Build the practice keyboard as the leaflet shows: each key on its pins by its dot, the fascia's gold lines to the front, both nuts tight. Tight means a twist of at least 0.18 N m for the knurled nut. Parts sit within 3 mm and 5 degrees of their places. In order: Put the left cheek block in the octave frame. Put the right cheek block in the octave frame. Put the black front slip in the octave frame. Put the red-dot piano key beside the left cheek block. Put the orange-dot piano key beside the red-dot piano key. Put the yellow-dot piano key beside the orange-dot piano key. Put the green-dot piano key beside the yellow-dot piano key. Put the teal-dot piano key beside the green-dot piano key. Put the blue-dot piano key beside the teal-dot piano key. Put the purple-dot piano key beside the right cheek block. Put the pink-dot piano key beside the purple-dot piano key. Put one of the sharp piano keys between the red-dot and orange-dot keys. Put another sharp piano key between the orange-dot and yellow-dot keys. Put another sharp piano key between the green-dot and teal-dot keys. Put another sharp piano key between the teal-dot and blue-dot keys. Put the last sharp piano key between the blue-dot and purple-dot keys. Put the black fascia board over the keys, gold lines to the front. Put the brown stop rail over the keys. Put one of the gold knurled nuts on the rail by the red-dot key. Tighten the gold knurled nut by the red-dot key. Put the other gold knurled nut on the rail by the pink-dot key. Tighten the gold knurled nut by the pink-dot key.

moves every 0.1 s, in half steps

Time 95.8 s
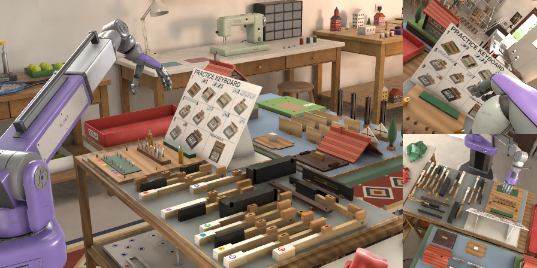C518 R453608707500600500590500544093t515490622i521603619m504605623r487605619l472601598e423567669

R500498497
R500494497
R500484497e499486502
R500470497e499472502
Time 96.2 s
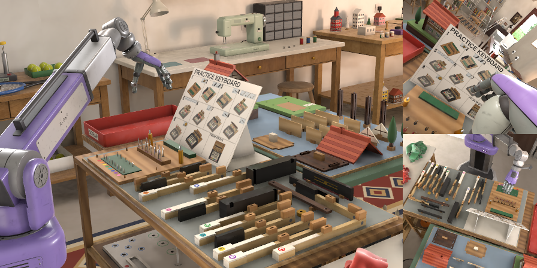C518 R453606707500600500590500544093t515490622i521603619m504605623r487605619l472601598e423566669

R501456498e502458501
R501448498e500452503
R500450497e499454502
R500458497e499460502
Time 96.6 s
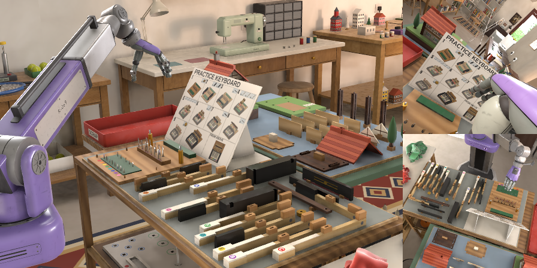C518 R453596707500600500590500544093t515490622i521603619m504605623r487605619l472601598e423556669

R500458497e499460502
R500456497e499458502
R500454497e499456502
R500454497e499456502
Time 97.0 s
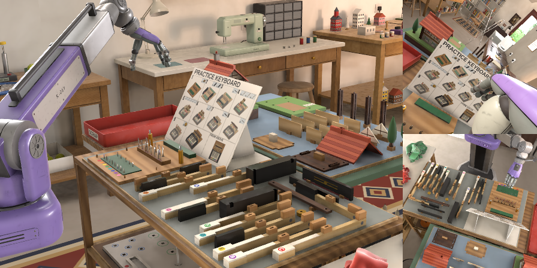C518 R453588707500600500590500544093t515490622i521603619m504605623r487605619l472601598e423547669

R501452498e500454503
R501452498e500454503
R500454497e499456502
R500462497e497462500
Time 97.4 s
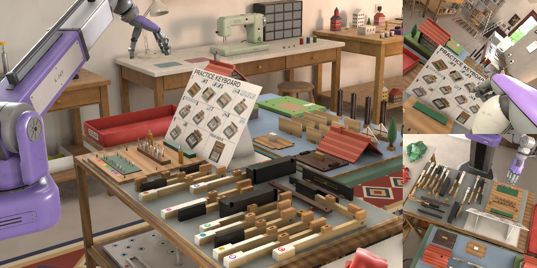C518 R453577707500600500590500544093t515490622i521603619m504605623r487605619l472601598e423537669

R500474497e499476502
hold
hold
hold
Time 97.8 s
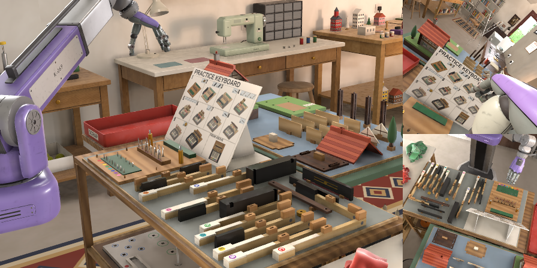C518 R453575707500600500590500544093t515490622i521603619m504605623r487605619l472601598e423534669

hold
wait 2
Rr500498501
Ri501500500m501500500r500479503l501492504
Ri502500500m502500500r500454495l502470507
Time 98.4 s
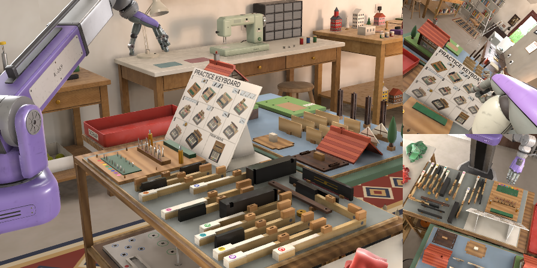C518 R453575707500600500590500544093t515490622i522603619m504605623r487594622l472597601e423534669

Rr503436471l507443493
Rr504450461l509442472
Ri501500500r503472464
Rr502491481
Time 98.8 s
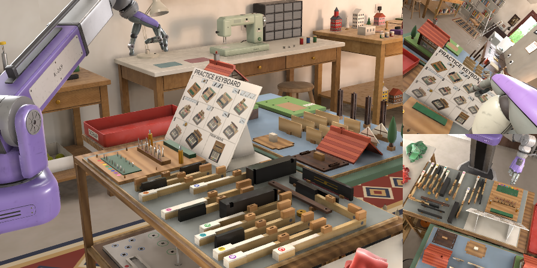C518 R453575707500600500590500544093t515490622i524603619m506605623r491533584l480535578e423534669

hold
R504500495500498500500t500502500i500499501m500498500r500499496l502498494
R514510488500492500500t500506500i500496502m500494500
R532522479500484500500t500509500i500492502m500491500
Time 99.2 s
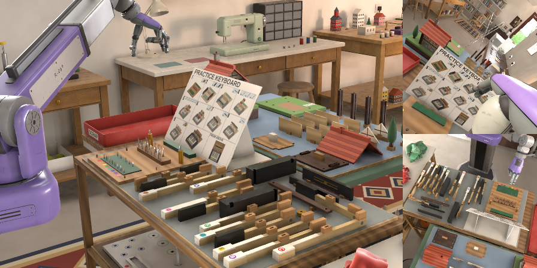C518 R455576706500600500588500547093t515492622i524602620m506603623r491532578l481532572e425535667

R552538470502474501500t500510500i500490503m500490500l501500499
R567550461502464501500t500511500i500491502m500489500
R579560453500458500500t500511500i500493502m500489500
R584564449501454498500t500511500i500492501m500489500
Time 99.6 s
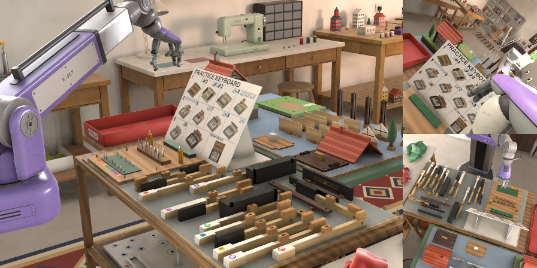C518 R470589698500600499571501570067t515507622i524590623m506588623r491532578l481532571e440544656

R588566448501452498500t500509500i500492501m500495500
R588564448500454500500i500495500m500495500
R590566449502454501500t500498500i500497500
R588566450503454500500t500498500i500498500
